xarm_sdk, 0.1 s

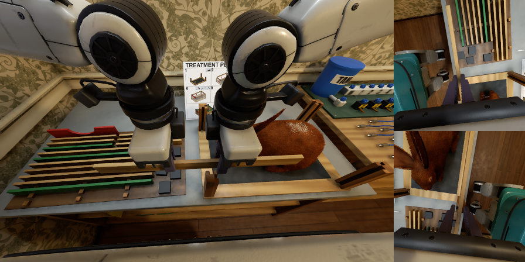R 297 -73 1035, 0 0 -100, -100 0 0, 26. L 297 54 1044, 0 1 -100, 100 0 0, 9. Base. Head -3 50. Camera 147 -4 1345, 64 -3 -76, -5 -100 0
right.set_servo_cartesian([297.3, -73.1, 1034.6, 179.8, -0.1, -90.0])
right.set_gripper_position(175)
left.set_servo_cartesian([297.1, 53.8, 1044.4, 179.9, -0.3, 90.0])
left.set_gripper_position(62)
base.move(0.0, 0.0, 0.0)
head.move(-3.0, 49.9)

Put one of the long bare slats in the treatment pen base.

right.set_servo_cartesian([297.3, -73.2, 1034.8, 179.8, -0.1, -90.0])
right.set_gripper_position(2)
left.set_servo_cartesian([297.1, 53.7, 1044.6, 179.9, -0.2, 90.0])
left.set_gripper_position(2)
base.move(-0.2, 0.0, 0.0)
head.move(-3.0, 49.8)
